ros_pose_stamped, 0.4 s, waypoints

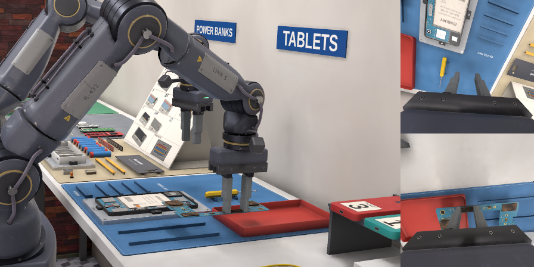R 520 -187 912, -1 0 -100, -100 -1 1, 29. L 555 139 990, 1 0 -100, -21 98 0, 36. Base. Camera -86 -1355 1301, 40 90 -18, 92 -40 4
right_pose: {position: {x: 0.5198, y: -0.1874, z: 0.9123}, orientation: {x: 0.710, y: -0.705, z: -0.003, w: 0.005}}
right_gripper: {position: 0.0289}
left_pose: {position: {x: 0.5552, y: 0.1387, z: 0.9905}, orientation: {x: -0.105, y: 0.994, z: 0.000, w: 0.003}}
left_gripper: {position: 0.0356}
base: {forward: 0.0000, left: 0.0000, turn_left: 0.000}

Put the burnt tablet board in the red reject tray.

right_pose: {position: {x: 0.6202, y: -0.1853, z: 0.9118}, orientation: {x: 0.709, y: -0.705, z: -0.001, w: 0.002}}
right_gripper: {position: 0.0000}
left_pose: {position: {x: 0.5152, y: 0.1945, z: 1.0222}, orientation: {x: -0.169, y: 0.986, z: 0.001, w: 0.002}}
base: {forward: -0.0001, left: 0.0000, turn_left: 0.000}
